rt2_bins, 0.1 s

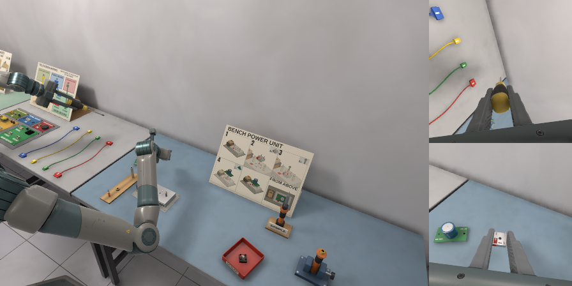R 722 -298 108, 72 17 -67, 24 -97 0, 27. L 700 224 259, 68 -40 -62, 61 -16 77, 29. Base. Camera -146 -926 938, 75 32 -58, 42 -90 5

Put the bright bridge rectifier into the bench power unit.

0 110 125 128 128 127 124 255 128 128 128 128 128 128 218 128 128 128
